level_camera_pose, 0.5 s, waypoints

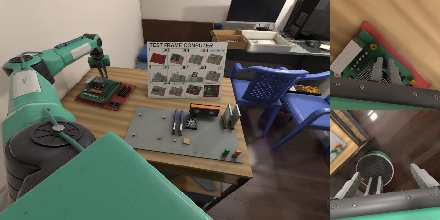R 430 290 65, 0 100 0, 77 0 -64, 110. L -377 513 765, 0 100 0, 96 0 28, 13. Base. Head 40 47. Camera 574, 0 73 68, 100 0 0
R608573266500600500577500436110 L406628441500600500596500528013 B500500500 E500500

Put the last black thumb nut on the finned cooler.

L408629441500600500581500441009 E499500
